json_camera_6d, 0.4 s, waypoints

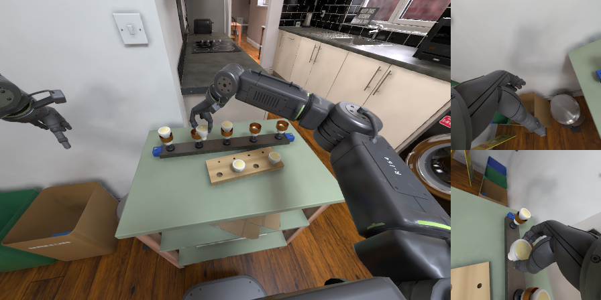R -81 -79 538, 0 72 70, -90 -30 31, 39, tips 13 14 104, 20 65 105, 5 65 105, -8 34 48, -18 34 43. L -447 -40 422, 0 71 70, 61 56 -56, 81, tips 13 10 103, 18 -89 104, 3 -90 105, -11 -90 102, -24 -88 86. Base. Head -9 44. Camera 490, 0 -71 -70
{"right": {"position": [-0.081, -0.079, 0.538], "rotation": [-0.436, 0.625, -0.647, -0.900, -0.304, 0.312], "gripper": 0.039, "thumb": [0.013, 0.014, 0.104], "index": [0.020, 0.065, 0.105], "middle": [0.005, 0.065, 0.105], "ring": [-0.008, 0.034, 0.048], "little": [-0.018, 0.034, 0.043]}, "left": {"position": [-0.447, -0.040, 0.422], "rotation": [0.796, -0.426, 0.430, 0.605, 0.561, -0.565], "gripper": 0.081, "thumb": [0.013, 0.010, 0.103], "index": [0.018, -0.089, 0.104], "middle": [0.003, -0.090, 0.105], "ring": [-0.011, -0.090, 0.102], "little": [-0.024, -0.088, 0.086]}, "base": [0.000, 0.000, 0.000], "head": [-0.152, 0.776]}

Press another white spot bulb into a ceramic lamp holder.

{"right": {"position": [-0.120, -0.109, 0.597], "rotation": [-0.438, 0.631, -0.641, -0.899, -0.309, 0.310], "gripper": 0.024, "thumb": [0.015, 0.044, 0.095], "index": [0.018, 0.049, 0.101], "middle": [0.005, 0.049, 0.100], "ring": [-0.009, 0.035, 0.048], "little": [-0.018, 0.035, 0.043]}, "left": {"position": [-0.448, -0.040, 0.422], "rotation": [0.796, -0.426, 0.430, 0.605, 0.560, -0.565], "gripper": 0.081, "thumb": [0.013, 0.010, 0.103], "index": [0.018, -0.089, 0.104], "middle": [0.003, -0.090, 0.105], "ring": [-0.011, -0.090, 0.102], "little": [-0.024, -0.088, 0.086]}, "base": [0.000, 0.000, -0.001], "head": [-0.154, 0.776]}
